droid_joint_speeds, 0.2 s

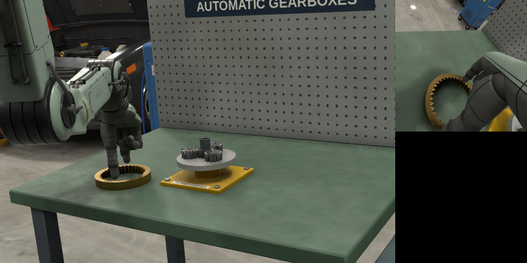R joints -26 3 92 2 -59 -2, 539 254 44, -1 0 -100, 88 47 -1, 68, tips 19 -3 148, 19 115 150, 8 52 90, -13 48 79. Torso joints 788. Base. Camera -439 -682 456, 79 57 -25, 56 -82 -8

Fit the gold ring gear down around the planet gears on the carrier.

[0.00, 0.00, 0.00, 0.00, 0.00, 0.00, 0.37, 0.000, -0.031, -0.005, 0.007, 0.040, -0.015, -0.003, 0.007, 0.032, -0.002, 0.000, 0.017, 0.000, 0.000, 0.000, 0.00]
